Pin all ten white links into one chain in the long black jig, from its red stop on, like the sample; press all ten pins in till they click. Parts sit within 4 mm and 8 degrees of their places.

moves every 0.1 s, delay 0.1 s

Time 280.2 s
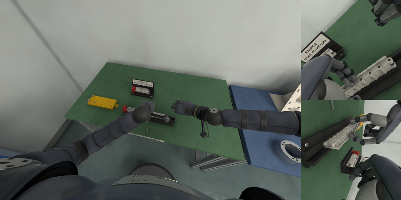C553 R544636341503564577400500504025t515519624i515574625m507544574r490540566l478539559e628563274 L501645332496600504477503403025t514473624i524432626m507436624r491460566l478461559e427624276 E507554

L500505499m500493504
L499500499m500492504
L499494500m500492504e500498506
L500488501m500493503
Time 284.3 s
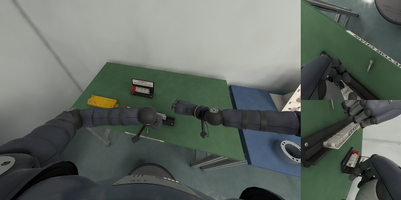C553 R544636341503564577400500504025t515519624i515574625m507544574r490540566l478539559e628563274 L499645320463572559425439527011t517472606i518436607m506457574r490460566l479461560e422603303 E507554

L498504495501526514500
L498504495501526514500
L498504495501526514500
L498504496500526514500
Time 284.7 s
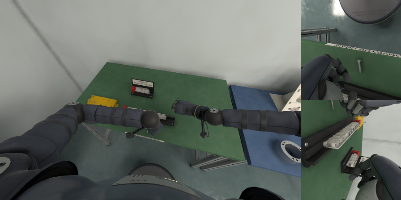C553 R544636341503564577400500504025t515519624i515574625m507544574r490540566l478539559e628563274 L499647319476564573455426550010t517471606i518435607m506457574r490460566l479461560e425599307 E507554

L498504496500525515500
L498504496500525515500
L498504497500525516500
L497503497499525516500
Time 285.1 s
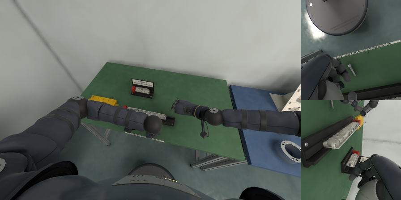C553 R544636341503564577400500504025t515519624i515574625m507544574r490540566l478539559e628563274 L498648317492560580494420559010t517471606i518435607m506457574r490460566l479461560e429595311 E507554

L497503497499524516500
L498503497499524517500
L498503498499524518500
L498502498498523518500
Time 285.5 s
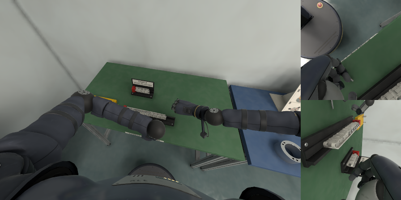C553 R544636341503564577400500504025t515519624i515574625m507544574r490540566l478539559e628563274 L498650316506560579536424555010t517471606i518435607m506457574r490460566l479461560e434590315 E507554

L499502498497522518500
L499502498497522519500
L499503498497522520500
L499503498496521520500
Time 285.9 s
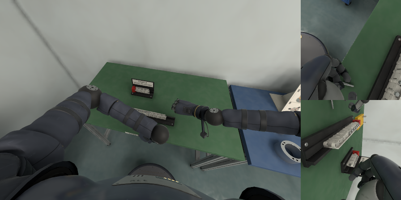C553 R544636341503564577400500504025t515519624i515574625m507544574r490540566l478539559e628563274 L498651315515566573571441539010t517471606i518435607m506457574r490460566l479461560e442586319 E507554

L500503498496520521500
L500503499495520521500
L500503498495519522500
L500504498495517522500
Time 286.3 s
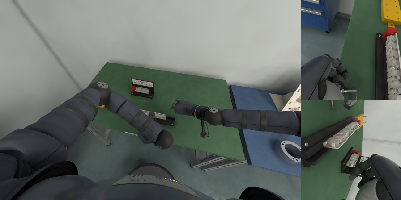C553 R544636341503564577400500504025t515519624i515574625m507544574r490540566l478539559e628563274 L497653314514576564594470516010t517471606i518435607m506457574r490460566l479461560e452583320 E507554

L501506498495514520500
L501508499496511516500e514508494
L501510500497508511500e506514493
L500509500498504506500e502511495
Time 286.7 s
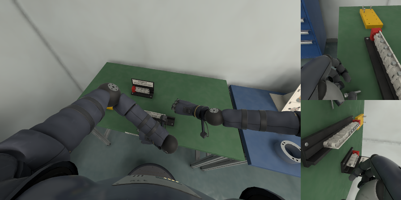C553 R544636341503564577400500504025t515519624i515574625m507544574r490540566l478539559e628563274 L497656313504582557600497497010t517471606i518435607m506457574r490460566l479461560e461583319 E507554

hold
hold
L500500499500500500500
hold
L501503500
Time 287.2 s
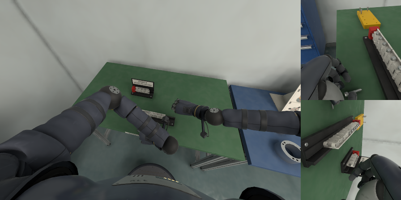C553 R544636341503564577400500504025t515519624i515574625m507544574r490540566l478539559e628563274 L497658313503583556600500495010t517471606i518435607m506457574r490460566l479461560e462585317 E507554

L502508500501499500500e500509495
L502512500501498500500e498514493
L500511500e497513494
L500508500e497508496
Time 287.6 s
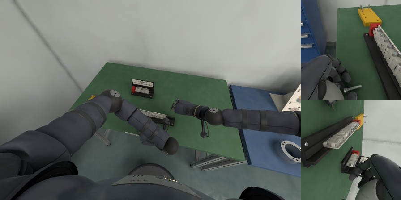C553 R544636341503564577400500504025t515519624i515574625m507544574r490540566l478539559e628563274 L498661313502583556600500497010t517471606i518435607m506457574r490460566l479461560e462589316 E507554

L500506500
L500504500
hold
Li500500501
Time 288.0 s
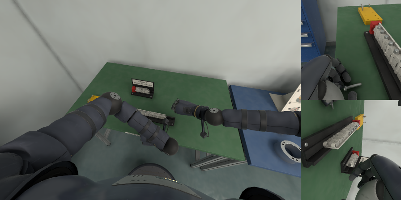C553 R544636341503564577400500504025t515519624i515574625m507544574r490540566l478539559e628563274 L498663313502582557600500497010t518471606i518435607m506457574r490460566l479461560e461591315 E507554

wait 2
Lt499496501i500504501
hold
Li500504500
Lt499497500i500505500
hold
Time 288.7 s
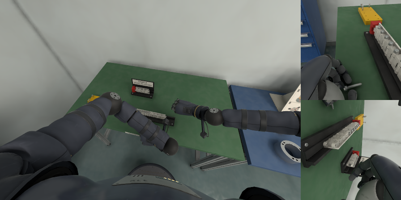C553 R544636341503564577400500504025t515519624i515574625m507544574r490540566l478539559e628563274 L498663313502583556600500497005t518468606i518439608m506457574r490460566l479461560e461591315 E507554

Lt499498500i500504500
Lt499498500i500504500
Li500504501
Lt499497501i500504501
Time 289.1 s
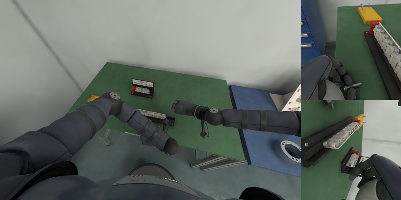C553 R544636341503564577400500504025t515519624i515574625m507544574r490540566l478539559e628563274 L498663313502583556600500497000t518465606i519443607m506457574r490460566l479461560e461591315 E507554

Li500504501
Lt499497500
Lt499500500i500500501
Lt499500499i500502499m500500499r500500499l500500499
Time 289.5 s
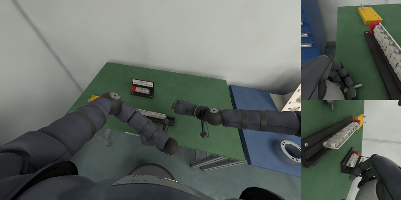C553 R544636341503564577400500504025t515519624i515574625m507544574r490540566l478539559e628563274 L498663313502583556600500497000t518463607i519447608m506457574r490460566l479461560e461591315 E507554

Lt499499498m500500497r500500497l501500497
L500501500t500498499i501503499
L500499500m500500497r500500497l501500497
L500496500m500500497r500500497l500500497
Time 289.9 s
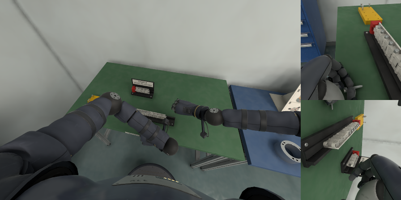C553 R544636341503564577400500504025t515519624i515574625m507544574r490540566l478539559e628563274 L498663313502583556600500497000t518463605i519448607m506457572r490460564l479461558e461591314 E507554

L499493500i500502499m500500497
L500491500r500499498l500499499e501492504
L500490500e503490505
L500489500e503490505
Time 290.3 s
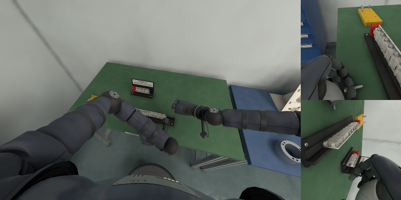C553 R544636341503564577400500504025t515519624i515574625m507544574r490540566l478539559e628563274 L498661313502583556600500497000t518463606i519448608m506457569r490460561l479461555e461589315 E507554

L500488500e503488506
L500490500e503489505
hold
hold
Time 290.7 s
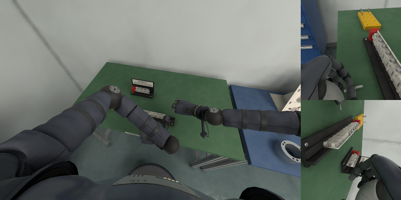C553 R544636341503564577400500504025t515519624i515574625m507544574r490540566l478539559e628563274 L498656313502583556600500497000t518463606i519448608m506457568r490459560l479460555e463584318 E507554

hold
L501491502497498497500
L503483506494495494500e491481510
L507480514490490490500e486473513
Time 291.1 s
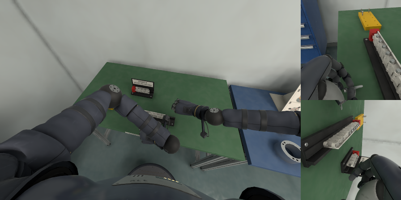C553 R544636341503564577400500504025t515519624i515574625m507544574r490540566l478539559e628563274 L498654313502584555600499498000t518463606i519448608m506457568r490459560l479460555e462583318 E507554

L511480521487487486500e477475512
L514481527486485483500
L514483528486484483500
L513484527486483483500
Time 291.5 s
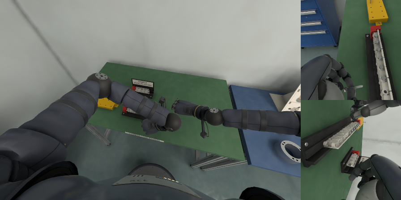C553 R544636341503564577400500504025t515519624i515574625m507544574r490540566l478539559e628563274 L503646321511591541597481517000t518463606i519448608m506457568r490459560l479460555e453574323 E507554

L513485526486482482500
L512488523487481482500t500497499
L510491521488481483500i500503498m500499499r499499499l500500499
L507493518488480484500m500499498
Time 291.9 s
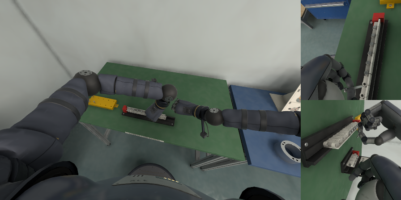C553 R544636341503564577400500504025t515519624i515574625m507544574r490540566l478539559e628563274 L509640331526593527580464547000t518463606i519448608m506457568r490459560l479460555e443573324 E507554

L506494515488479484500
L506496513489479484500
L504498512490478484500
L503499510490478484500t501497499
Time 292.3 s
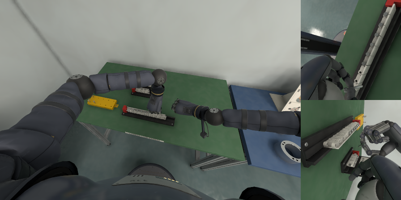C553 R544636341503564577400500504025t515519624i515574625m507544574r490540566l478539559e628563274 L513637338540589521552459575000t518463606i519448608m506456567r490459559l478460554e436577322 E507554

L502500508490478485500
L502501506491477485500
L501501505492476485500m500500501
L500501503492477485500
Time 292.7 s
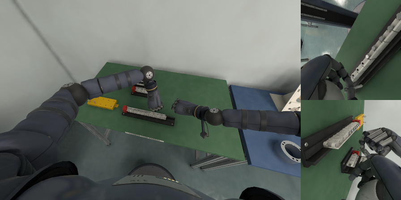C553 R544636341503564577400500504025t515519624i515574625m507544574r490540566l478539559e628563274 L515637342552582524514464592000t518463606i519448608m506456566r490459559l478460554e427583317 E507554

L498501501492477485500
L497501498493476486500m500500499
L496501496494475486500
L494500493494475486500
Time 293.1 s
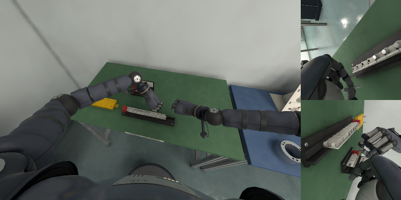C553 R544636341503564577400500504025t515519624i515574625m507544574r490540566l478539559e628563274 L514637343558574535474477594000t518463606i519448608m506456567r490459559l478460554e416591309 E507554

L492501490494475486500
L491501487496475486500
L490503485497476486500
L491506486497478487500
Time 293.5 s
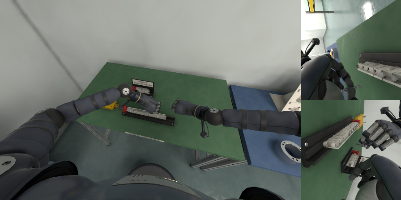C553 R544636341503564577400500504025t515519624i515574625m507544574r490540566l478539559e628563274 L511637340556566551437493578000t518463606i519448608m506456566r490459559l478460554e403597296 E507554

L493510489498481489500
L496514494499487493500
L498516497500493496500i500502499
L500510499501497498500m500500501
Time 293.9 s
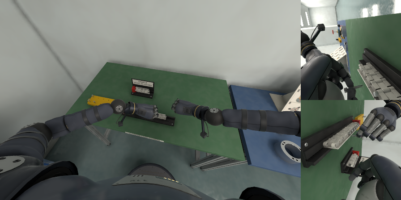C553 R544636341503564577400500504025t515519624i515574625m507544574r490540566l478539559e628563274 L508641336550559563419507558000t518463606i519448608m506456566r490459559l478460554e396602285 E507554

Lr500500501
L500500500500500500500t500498499l501500501
hold
hold
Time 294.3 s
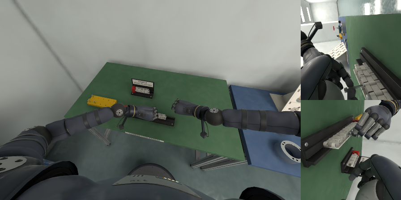C553 R544636341503564577400500504025t515519624i515574625m507544574r490540566l478539559e628563274 L508644336549558565417508555000t518463606i519448608m507456567r490459560l478460554e396603283 E507554

L500501502
L500502503
L500502502
L500502500
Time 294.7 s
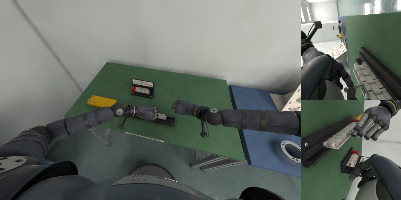C553 R544636341503564577400500504025t515519624i515574625m507544574r490540566l478539559e628563274 L508644336549558565417508555000t518463606i519448608m507456567r490459561l479460555e396603283 E507554

hold
L500502500
L500503500
L500503500
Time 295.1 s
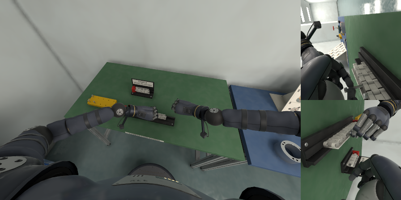C553 R544636341503564577400500504025t515519624i515574625m507544574r490540566l478539559e628563274 L508645336549558565417508556000t518463606i519448608m507456567r490459561l479460555e397603283 E507554

hold
hold
hold
L500502500
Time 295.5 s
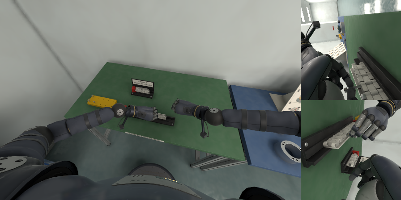C553 R544636341503564577400500504025t515519624i515574625m507544574r490540566l478539559e628563274 L508646336549558565417508556000t518463606i519448608m507456567r490459561l479460555e397604283 E507554

L500503500
L500503499
L500503499
hold
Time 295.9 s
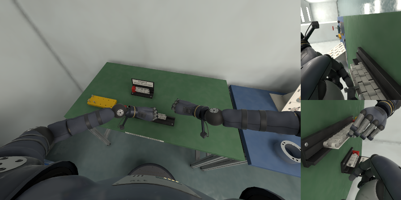C553 R544636341503564577400500504025t515519624i515574625m507544574r490540566l478539559e628563274 L508647336549558565417508556000t518463606i519448608m507456567r490459561l479460555e397604283 E507554

hold
hold
Lt500499500i500501499
Lt501500500i500501500
Lt500502500i500498500
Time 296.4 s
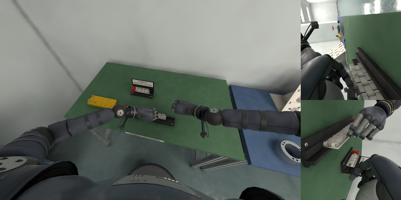C553 R544636341503564577400500504025t515519624i515574625m507544574r490540566l478539559e628563274 L508647336549558565417508556000t518463606i519448608m507456567r490459561l479460555e397604282 E507554

Lt500503500i500497500
Lt500504500i500495500
Lt499509500i498488500m500500502r500500502l500500502
Lt499509500i498487500m500501505
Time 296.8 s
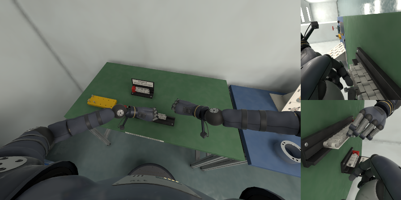C553 R544636341503564577400500504025t515519624i515574625m507544574r490540566l478539559e628563274 L508647336549558565417508556002t518466606i519444608m507456567r490459561l479460555e397604283 E507554

Lt499506500m500501505r500500502
Lm500500504r500500502l500500502
Lr500500502
Lm500500502r500500502
Ll500500501
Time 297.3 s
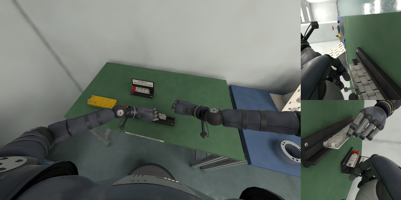C553 R544636341503564577400500504025t515519624i515574625m507544574r490540566l478539559e628563274 L508647336549558565417508556015t517474606i517432608m507456573r490459564l478460558e397604283 E507554

Lr500501501
Lr500501501
Ll501501501
R504500499 L500498500
R511499498 L499495498
R520498496 L497491497
R530498494 L497488496
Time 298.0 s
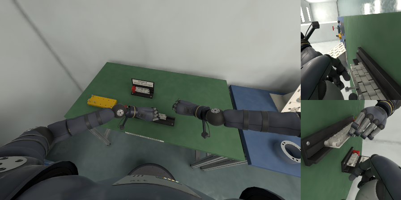C553 R546636340503564577400500504025t515519624i515574625m507544574r490540566l478539559e629563272 L508646336549558565417508556015t517474606i517432608m507457574r490460566l479461560e397604282 E507554

R534498493 L497484496
R533498494 L497480496
R527499496 L498476497
R519499497 L498473498
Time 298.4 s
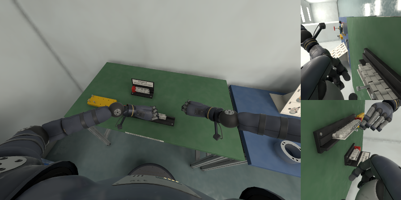C553 R559635338503564577400500504025t515519624i515574625m507544574r490540566l478539559e635560260 L506640334549558565417508556015t517474606i517432608m507457574r490460566l479461560e394601282 E507554

R511499498 L499478499
L500489500
L500497500
hold
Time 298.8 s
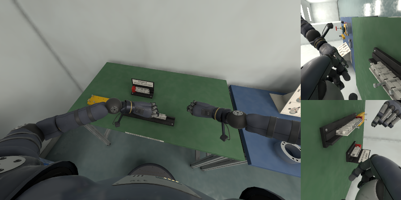C553 R565634337503564577400500504025t515519624i515574625m507544574r490540566l478539559e637560255 L506631334549558565417508555015t517474606i517432608m507457574r490460566l479461560e392599283 E507554

hold
Lt500501501i500499502m500500501
Lt500506509i500492511m499499512
Lt500519517i501477517m498491532
R500500500 Lt499530516i504468513m499463547
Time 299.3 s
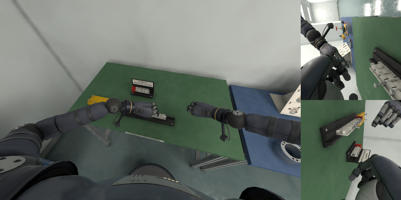C553 R565634337503564577400500504025t515519624i515574625m507544574r490540566l478539559e637560255 L506631334549558565417508556017t517475609i517429612m506457577r490460566l479461560e392598283 E507554

Lt501531507i506476505m501440537
L500500500t498519500i506489500m502454518
Lt498510498i503495499m502471502
Lm500489499
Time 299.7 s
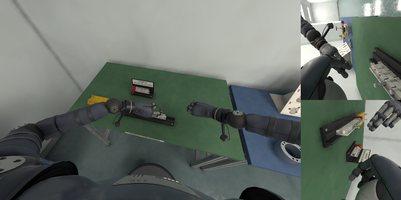C553 R565635337503564577400500504025t515519624i515574625m507544574r490540566l478539559e637560255 L506631334549558565417508556092t517509624i522398625m506405626r490460566l479461560e392598283 E507554

hold
hold
Lm500499500
L500498500499499501500t500489502i500506501m500506500
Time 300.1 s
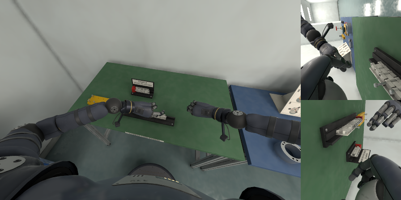C553 R565635337503564577400500504025t515519624i515574625m507544574r490540566l478539559e637560255 L506631334549558565417508556096t515513623i523395624m506394625r490460566l479461560e392598283 E507554

L500492500495499502500t500483502i500512501m500512500
L501488500490497504500t500484501i500513500m500512500
L502492500483494507500t500489500i500511500m500512500
L503497500478490510500t500490500i501511500m500512500
